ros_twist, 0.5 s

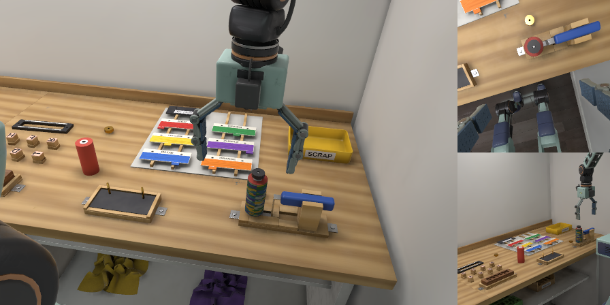R 402 -145 203, 0 0 -100, 0 -100 0, 138. Base. Camera -44 -190 541, 80 13 -58, 19 -98 4

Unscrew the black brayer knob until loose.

twist: {linear: {x: 0.000, y: 0.000, z: 0.000}, angular: {x: 0.00, y: 0.00, z: 0.00}}
gripper: {position: 0.138}
cmd_vel: {linear: {x: 0.030, y: -0.034}, angular: {z: 0.094}}
